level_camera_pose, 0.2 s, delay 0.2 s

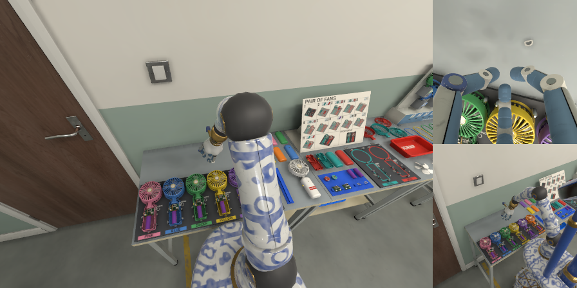R -41 653 531, -27 94 18, 94 30 -14, 17, tips 0 -17 147, 15 8 147, -14 8 147. Base. Camera 731, 0 73 69, 100 0 0
R490663383473594518594530486017t500500500i500500500m500500500 B500500500

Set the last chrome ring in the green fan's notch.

R491664387474593525585534459017t500500499i499500500m501500500
